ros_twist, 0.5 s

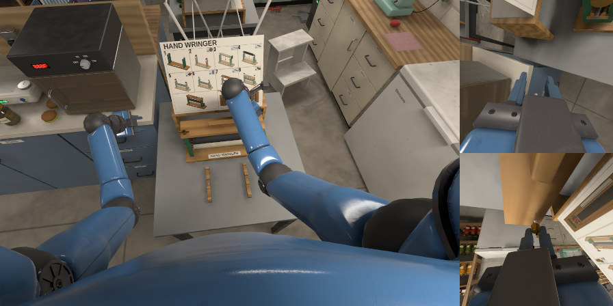R 641 -187 249, 24 -49 -84, 90 44 0, 17. L 670 316 204, 56 -25 -79, -82 -5 -57, 39. Base. Head -7 62. Camera 95 -8 930, 47 -6 -88, -12 -99 0

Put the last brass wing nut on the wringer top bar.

right_twist: {linear: {x: 0.010, y: -0.019, z: -0.005}, angular: {x: 0.00, y: 0.00, z: 0.00}}
right_gripper: {position: 0.011}
left_twist: {linear: {x: 0.000, y: 0.000, z: 0.000}, angular: {x: 0.00, y: 0.00, z: 0.00}}
left_gripper: {position: 0.039}
cmd_vel: {linear: {x: 0.000, y: 0.000}, angular: {z: 0.000}}
head: {pan: 0.00, tilt: 0.00}
